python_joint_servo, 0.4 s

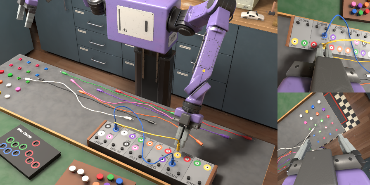R joints 65 117 139 127 66 103 -171, 353 -481 260, 39 -18 -90, -43 -90 0, 94. L joints 145 37 -4 93 -22 -19 -7, 601 442 94, 57 -3 -82, -3 -100 1, 10. Torso joints 726. Base. Camera 1394 691 972, -70 -37 -62, -46 89 0
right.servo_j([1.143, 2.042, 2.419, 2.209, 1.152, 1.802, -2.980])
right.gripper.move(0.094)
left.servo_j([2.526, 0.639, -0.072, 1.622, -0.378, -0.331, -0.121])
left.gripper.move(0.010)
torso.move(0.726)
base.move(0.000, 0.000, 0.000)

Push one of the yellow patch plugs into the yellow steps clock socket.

left.servo_j([2.519, 0.644, -0.072, 1.630, -0.390, -0.302, -0.134])
left.gripper.move(0.000)
